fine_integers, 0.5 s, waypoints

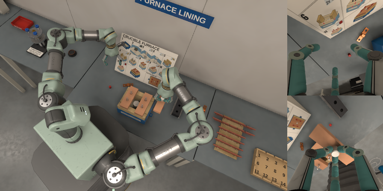R 494 -104 1039, 0 0 -100, -85 -53 0, 16, tips 0 -15 146, 13 8 146, -14 8 146. L 525 357 941, 0 0 -100, 29 -96 0, 90, tips 0 54 147, 46 -27 147, -46 -27 147. Base. Camera 57 -286 1953, 36 27 -89, 68 -73 6
49430,-10405,103877,-27409,15294,-26,1555,0,-1515,14612,1347,768,14578,-1443,834,14607,52455,35715,94104,-31059,-4604,-8,9029,0,5365,14691,4559,-2679,14676,-4578,-2654,14661,0,0,0

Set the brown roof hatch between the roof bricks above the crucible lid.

42752,2680,101415,-27498,15165,-4,58,0,300,13670,-846,-525,13131,792,-550,13160,52450,35763,94094,-31060,-4605,-11,9057,0,5429,14687,4568,-2692,14665,-4585,-2667,14651,4,8,-5
